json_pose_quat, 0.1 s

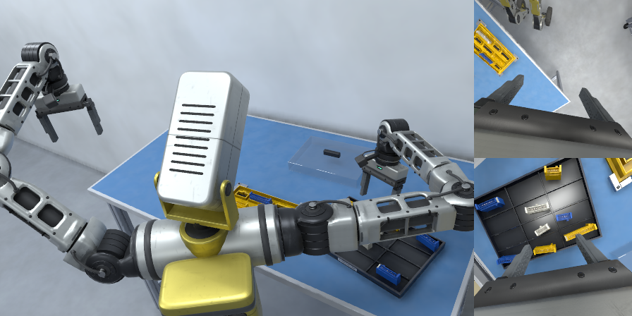R 309 -431 100, -14 22 -97, 84 54 0, 86. L 347 328 440, 0 0 -100, 0 100 0, 110. Base. Camera -566 -153 927, 82 8 -57, -2 -99 -17
{"right": {"position": [0.309, -0.431, 0.100], "rotation": [0.116, -0.475, -0.870, -0.064], "gripper": 0.086}, "left": {"position": [0.347, 0.328, 0.440], "rotation": [0.000, -0.001, 1.000, -0.001], "gripper": 0.110}, "base": [0.000, 0.000, 0.000]}

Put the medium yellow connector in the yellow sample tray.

{"right": {"position": [0.303, -0.471, 0.087], "rotation": [0.114, -0.494, -0.859, -0.062]}, "left": {"position": [0.347, 0.328, 0.439]}}
